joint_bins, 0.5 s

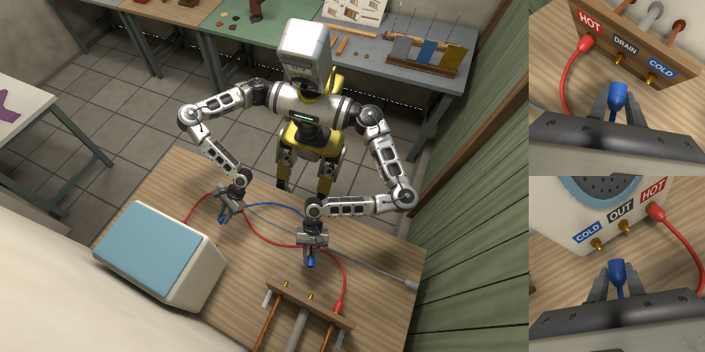R joints 105 32 -126 111 -130 73 -62, 512 -186 126, 59 -27 -77, -42 -91 -1, 29. L joints 72 42 -86 109 -147 85 -91, 534 193 127, 62 22 -75, 33 -94 0, 29. Torso joints 444. Base. Camera 807 225 1172, -44 -28 -86, -41 91 -8

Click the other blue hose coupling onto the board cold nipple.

103 140 125 109 83 75 83 0 119 117 115 100 119 63 83 0 132 128 128 128
